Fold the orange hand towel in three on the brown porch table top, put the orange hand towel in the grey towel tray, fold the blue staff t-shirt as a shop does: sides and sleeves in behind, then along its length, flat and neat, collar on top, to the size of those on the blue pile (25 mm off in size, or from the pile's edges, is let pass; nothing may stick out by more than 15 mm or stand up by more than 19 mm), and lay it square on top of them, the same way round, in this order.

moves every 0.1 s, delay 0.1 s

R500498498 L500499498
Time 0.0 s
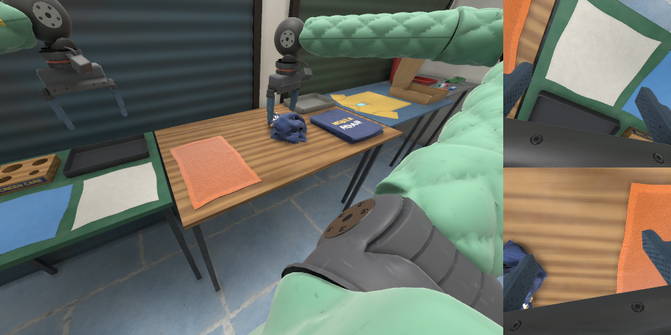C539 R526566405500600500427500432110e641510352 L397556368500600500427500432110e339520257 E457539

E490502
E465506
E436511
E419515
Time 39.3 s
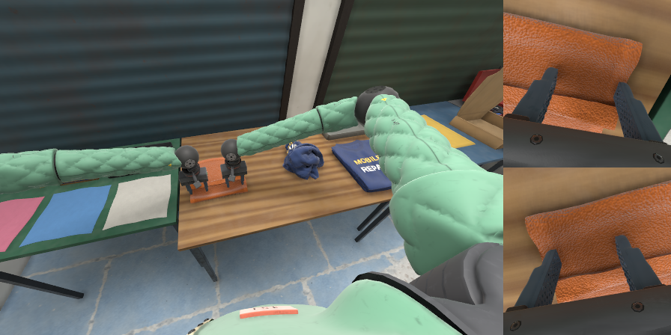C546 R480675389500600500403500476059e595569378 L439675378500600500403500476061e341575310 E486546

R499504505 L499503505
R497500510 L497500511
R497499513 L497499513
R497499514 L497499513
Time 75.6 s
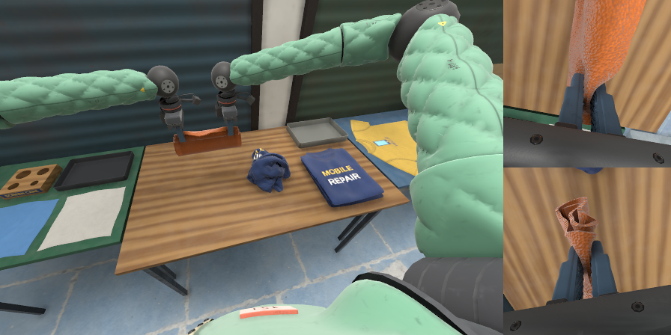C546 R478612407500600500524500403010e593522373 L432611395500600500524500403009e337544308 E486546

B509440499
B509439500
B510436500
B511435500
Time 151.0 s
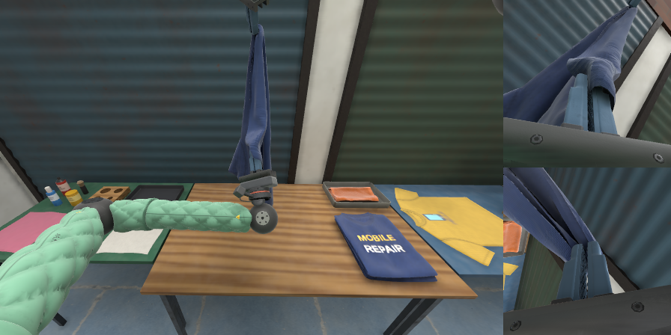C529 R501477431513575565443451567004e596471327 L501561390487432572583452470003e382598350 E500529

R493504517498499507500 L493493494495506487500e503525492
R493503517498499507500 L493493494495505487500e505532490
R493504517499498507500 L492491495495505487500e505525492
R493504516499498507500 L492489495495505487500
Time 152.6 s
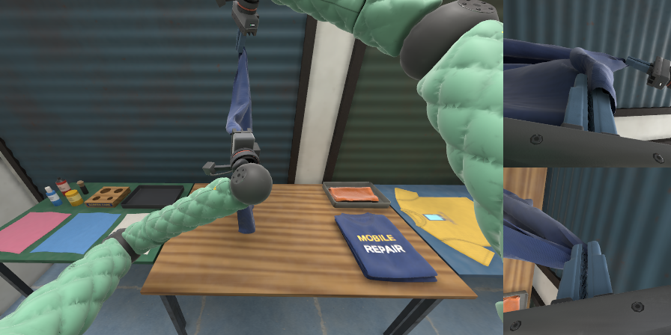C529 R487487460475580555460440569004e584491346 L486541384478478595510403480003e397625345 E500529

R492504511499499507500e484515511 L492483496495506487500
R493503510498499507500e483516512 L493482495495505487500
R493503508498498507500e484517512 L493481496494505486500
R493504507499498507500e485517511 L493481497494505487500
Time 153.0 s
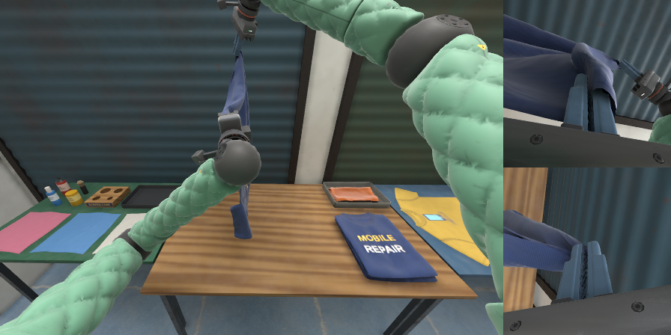C529 R483490466464578551465438571004e580496349 L482533383484492598485402490003e407626347 E500529

R493504507499499507500 L493479496495505487500
R492504506498499507500 L493479496495505486500
R492504505498499507500 L493479496495505486500
R493504506498499507500 L492479497495505487500
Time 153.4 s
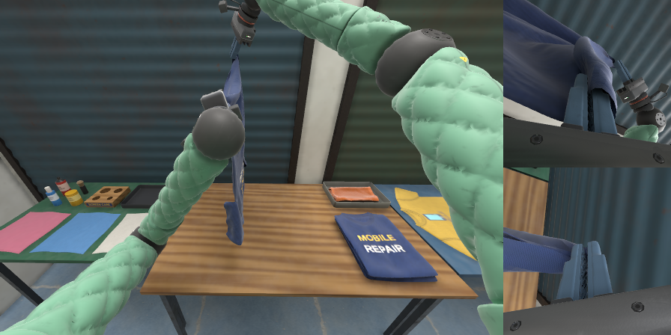C529 R479492469456576548470437572004e578500351 L479526382490502600467405499003e414625349 E500529

R493503506499499507500 L492480497495505487500
R492504506499499507500 L492480497495505487500
R492504504498499507500 L493478497495506487500
R492504501498498508500 L493477497495506486500e522493505
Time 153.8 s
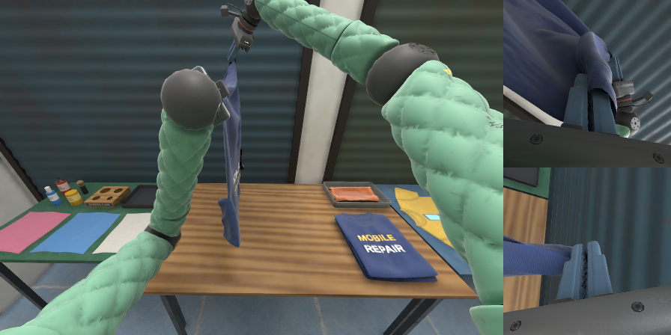C529 R476495472448572545475436573004e576504354 L475517382500511599450414510003e425622352 E500529

R493504500498498507500 L492478498495505486500e506487506
R493504501498499507500 L492478498495505487500e470474508
R491503501498499507500 L491478497495505487500e444466507
R490504500498499507500 L489477497494506486500e457472505
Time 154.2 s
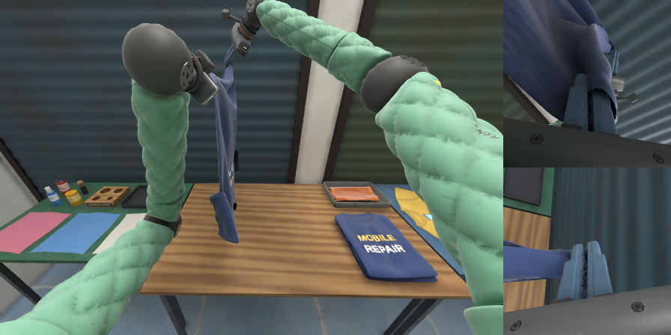C529 R472497474439568542480436575004e575509356 L472509381511518598435427520003e426612357 E500529

R490504500498499507500 L490477497494506486500e479482503
R494503501499499507500 L494479497495506487500e490490501
R499502500 L499486498497503492500e494497499
R502499498500500502500 Le497506498
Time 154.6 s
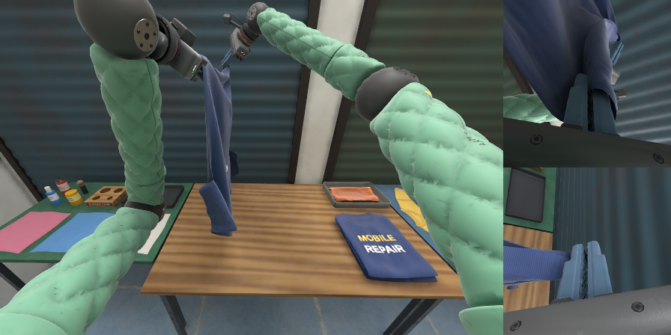C529 R469500475433563539485437576004e576514358 L468500381523523595424443532003e415599360 E500529

L502498498500500500500
hold
hold
R500498498
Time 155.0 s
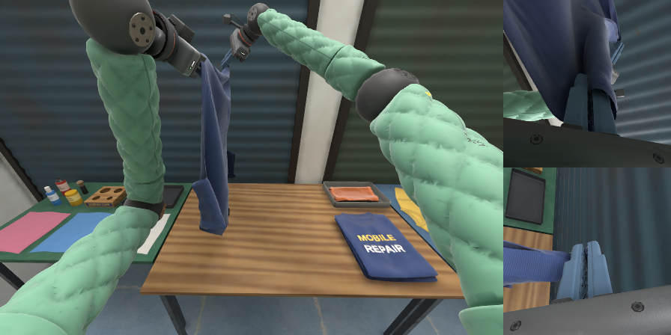C529 R469500475432562539485437576004e576515358 L468500381523523595424444532003e414598360 E500529

hold
hold
hold
hold
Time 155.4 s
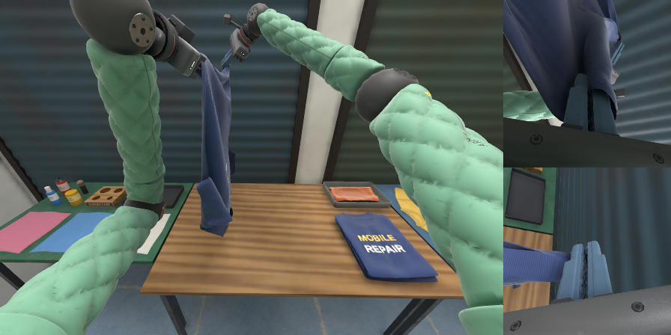C529 R469500475432562539485437576004e576515358 L468500381523523595424444532003e415598360 E500529

hold
hold
hold
hold
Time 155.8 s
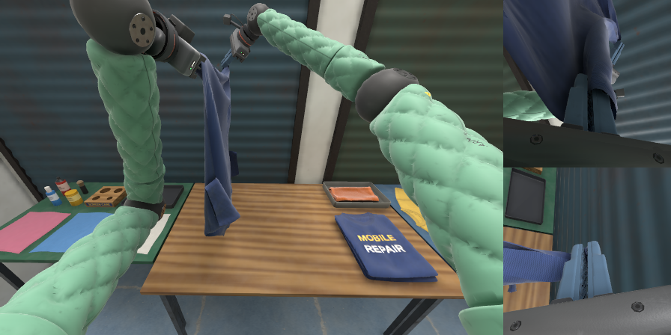C529 R469500475432562539485437576004e576515358 L468500381523523595424444532003e415598360 E500529

hold
hold
hold
hold
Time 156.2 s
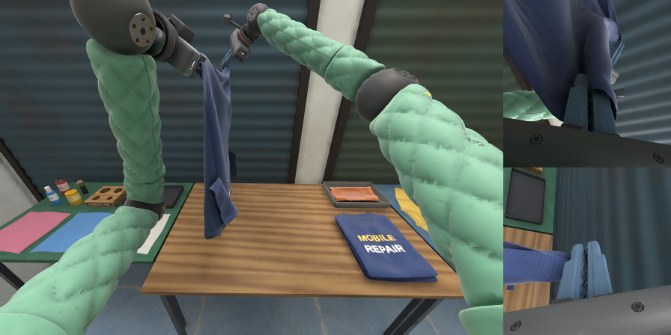C529 R469500475432562539485437576004e576515358 L468500381523523595424444532003e415598360 E500529

hold
hold
hold
hold
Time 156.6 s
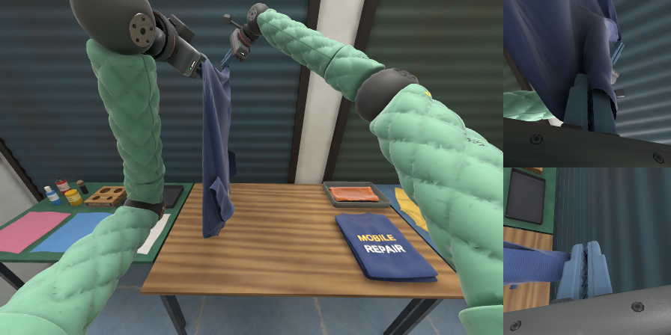C529 R469500475432562539485437576004e576515358 L468500381523523595424444532003e415598360 E500529

hold
hold
hold
hold
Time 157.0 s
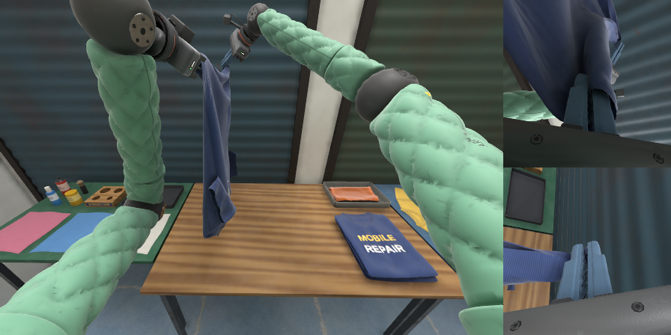C529 R469500475432562539485437576004e576515358 L468500381523523595424444532003e415598360 E500529

hold
hold
hold
hold
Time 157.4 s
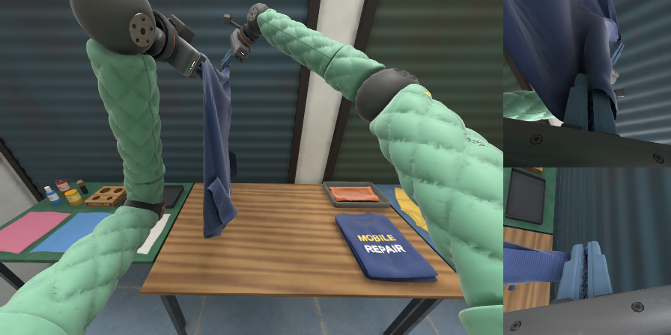C529 R469500475432562539485437576004e576515358 L468500381523523595424444532003e415598360 E500529

hold
hold
hold
hold
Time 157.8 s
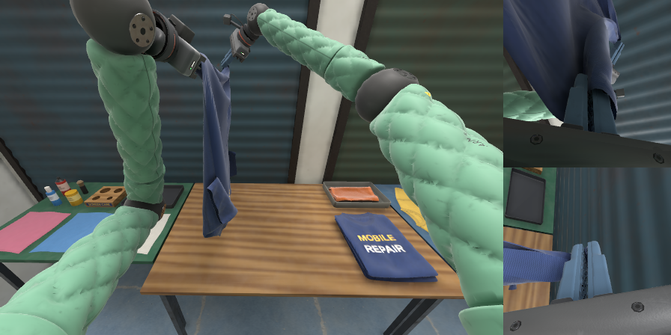C529 R469500475432562539485437576004e576515358 L468500381523523595424444532003e415598360 E500529

hold
hold
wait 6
Le493507496
Le476501494
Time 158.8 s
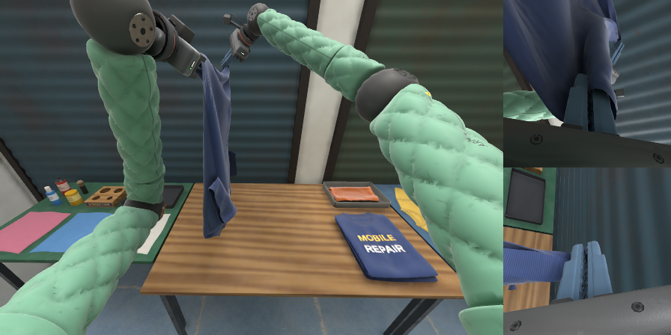C529 R469500475432562539485437576004e576515358 L468500381523523595424444532003e415598360 E500529

Le462495492
Le458492491
Le458491490
Le457488488
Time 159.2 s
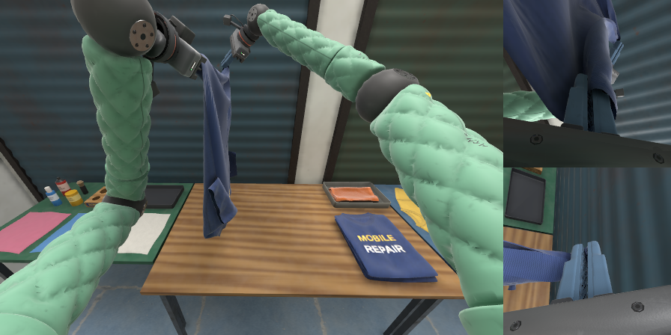C529 R469500475432562539485437576004e576515358 L468500381523523595424444532003e401593358 E500529

Le458487487
Le460485486
Le463486486
Le462482484
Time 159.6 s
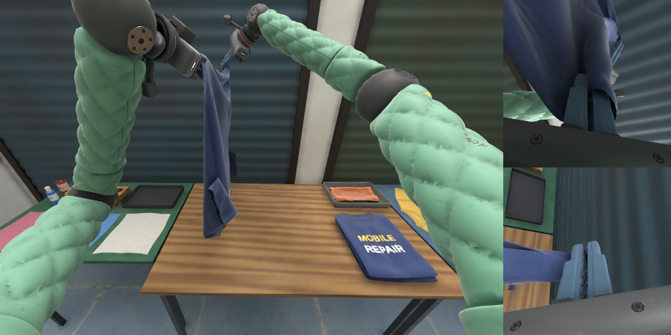C529 R469500475432562539485437576004e576515358 L468500381523523595424444532003e384584354 E500529

L502498498e463481483
Le466482483
Le468480482
Le470481482
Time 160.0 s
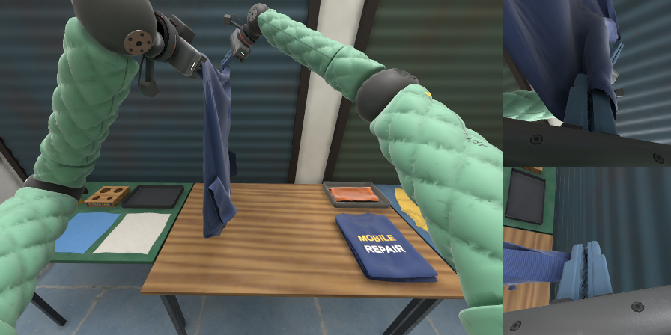C529 R469500475432562539485437576004e576515358 L468500381523523595424444532003e369572348 E500529

Le472482482
Le473479481
Le474478480
Le477477480
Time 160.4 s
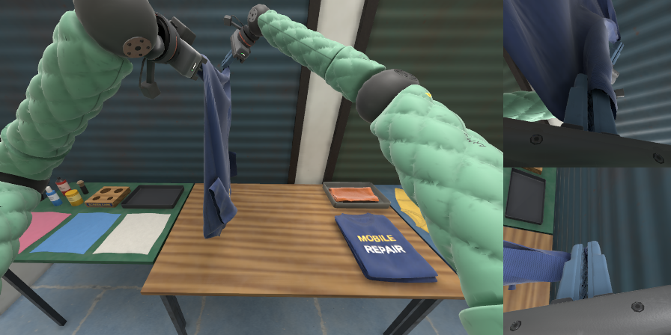C529 R469500475432562539485437576004e576515358 L469500381523523595424444532003e354556338 E500529

Le479479481
Le481479481
Le482480481
Le484479481
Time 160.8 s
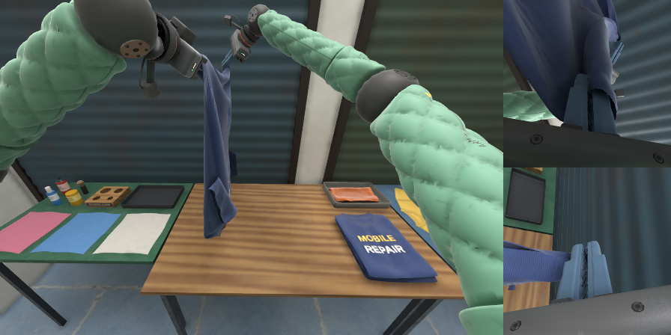C529 R469500475432562539485437576004e577515359 L469500381523523595424444532003e346544330 E500529

Le488485485
hold
hold
hold
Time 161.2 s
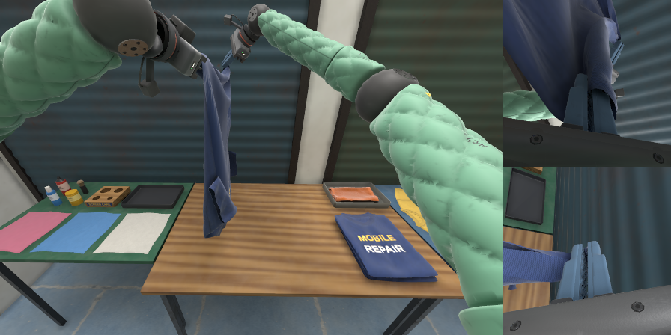C529 R470500475432562539485437576004e576515359 L469500381523523595424444532003e343538326 E500529

hold
hold
hold
hold
hold
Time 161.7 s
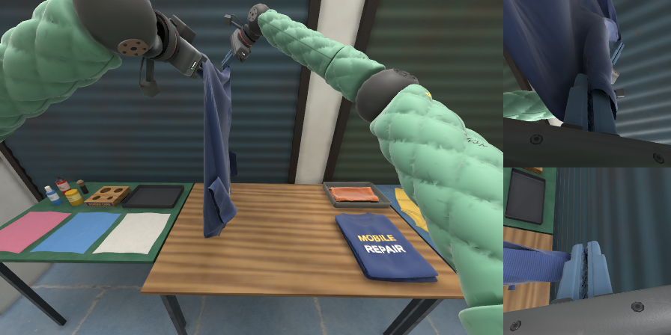C529 R470500475432562539485437576004e576515359 L469500381523523595424444532003e343538326 E500529

hold
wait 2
L502498498502505506500
L502498498503510511500
L501498498504511512500
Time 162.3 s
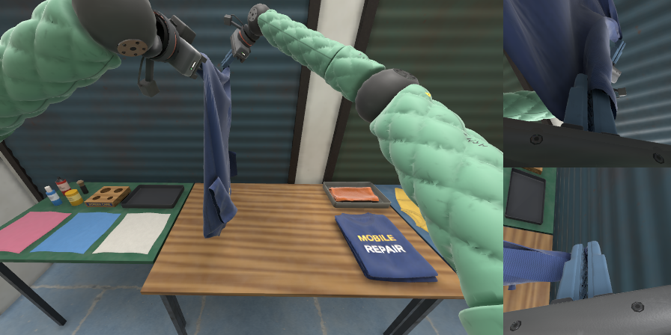C529 R469500475432562539485437576004e576515358 L469500381527523594429439535003e341539323 E500529

L501498499504511513500
L502498499503511513500
L502498499503511513500
L502498499504511513500e490504489
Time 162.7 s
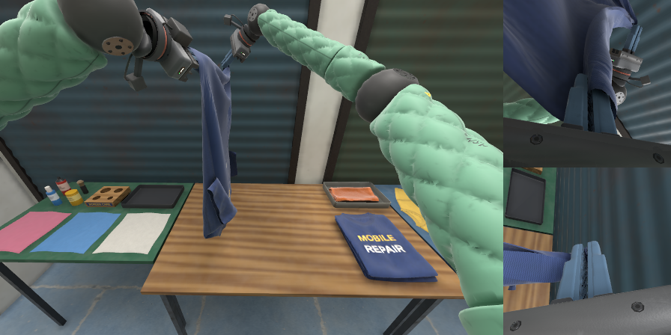C529 R470500475432562539485437576004e577515359 L469500382537524590449425541003e337540319 E500529

L502498499504511513500
L501498498504511513500
L501498498504511513500
L501498499504511513500
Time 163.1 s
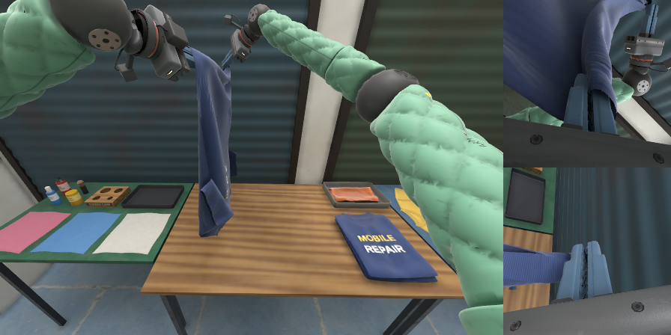C529 R470500475432562539485437576004e577515359 L469500382546527585469415543003e334540315 E500529

L502498499503511513500
L502499498504510514500
L502499498505509515500
L502498498505508515500
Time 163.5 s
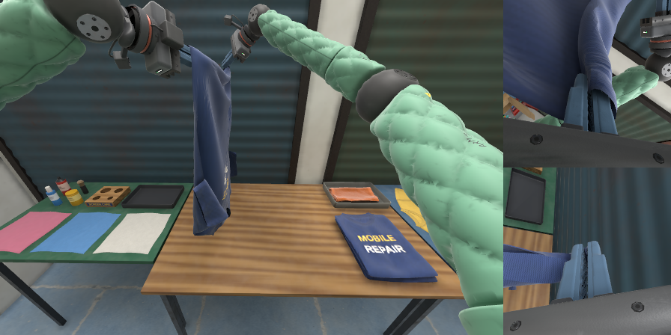C529 R470500475432562539485437576004e577515359 L469500382553532579495409541003e332539313 E500529

L502498498505508515500
L502498498506508515500
L502498498506508516500e503496502
L501498498505507515500
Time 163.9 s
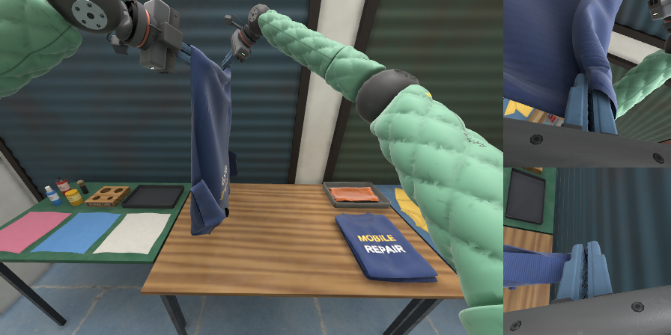C529 R470500475432562539485437576004e577515359 L469500382554538575521408532003e332537313 E500529

L501498498505508515500
L502498499506508515500
L502498499506508515500
L502498498505508515500
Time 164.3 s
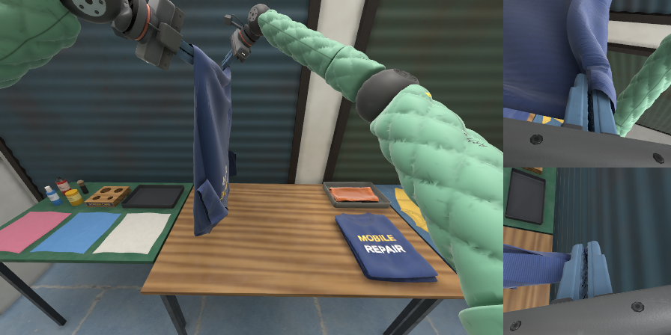C529 R470500475432562539485437576004e577515359 L469500382554544572545413520003e333534313 E500529

L501498498505507515500
L501498498505506516500e504492503
L502498498504505516500
L502498497503504516500
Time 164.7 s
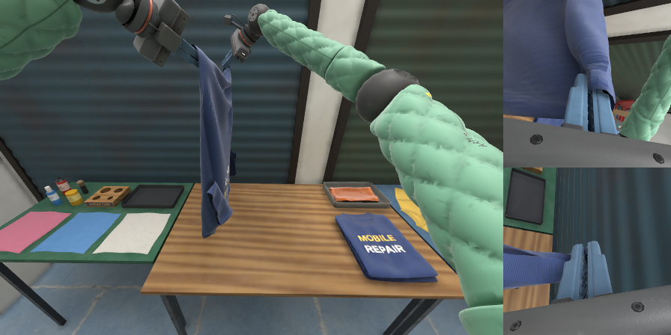C529 R470500475432562539485437576004e577515358 L469500382550551570566425508003e335530314 E500529

L502498498504504517500
L502498499504504517500
L502499498503504516500
L501498498503505516500
